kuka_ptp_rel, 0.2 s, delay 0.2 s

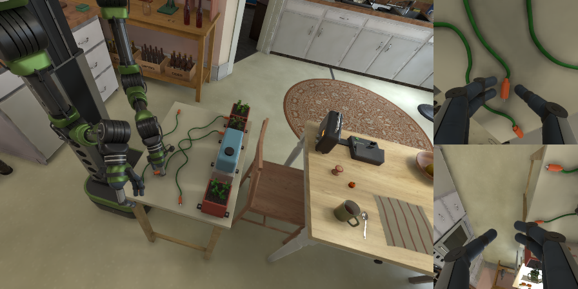R joints 15 -4 132 -39 -85 -120, 462 -410 191, 36 -17 -92, -12 96 -23, 29, tips 0 -23 146, 12 22 147, -12 22 147. L joints -51 15 86 -6 -63 -168, 430 -198 26, -4 -1 -100, 76 -65 -3, 29, tips 0 23 145, 12 -23 146, -12 -23 146. Torso joints 654. Base. Camera 730 -643 877, -7 63 -77, 96 26 12

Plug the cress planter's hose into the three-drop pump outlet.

L: PTP_REL {A1 0.00, A2 0.04, A3 -0.06, A4 0.00, A5 0.01, A6 0.00}
L: GRIP(27.7)
L: SET_thumb({thumb_x 0.0, thumb_y -2.0, thumb_z 0.3})
L: SET_index({index_x 0.0, index_y 2.2, index_z 0.0})
L: SET_middle({middle_x 0.0, middle_y 2.2, middle_z 0.0})
